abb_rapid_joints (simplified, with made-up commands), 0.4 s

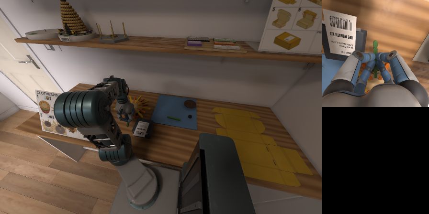R joints 34 40 -12 130 -2 62 -39, 271 -332 110, 1 0 -100, 84 -55 1, 8, tips 0 -13 158, 14 0 158, 0 14 158, -13 0 158. Torso joints 498. Base. Head -78 44. Camera -43 83 674, 15 -70 -69, -98 -21 0
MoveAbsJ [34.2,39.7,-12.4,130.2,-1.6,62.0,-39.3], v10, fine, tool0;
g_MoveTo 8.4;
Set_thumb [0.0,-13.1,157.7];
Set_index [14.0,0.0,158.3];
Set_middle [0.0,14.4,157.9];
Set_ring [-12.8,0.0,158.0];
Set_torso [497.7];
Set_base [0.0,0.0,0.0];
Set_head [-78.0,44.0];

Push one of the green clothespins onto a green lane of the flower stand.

MoveAbsJ [35.3,38.5,-8.4,126.5,-1.7,61.7,-39.1], v50, fine, tool0;
g_MoveTo 0.0;
Set_thumb [0.0,-6.6,154.7];
Set_index [3.5,0.0,152.8];
Set_middle [0.0,5.9,153.2];
Set_ring [-3.3,0.0,153.0];
Set_base [-0.1,0.0,0.0];
Set_head [-77.9,44.0];
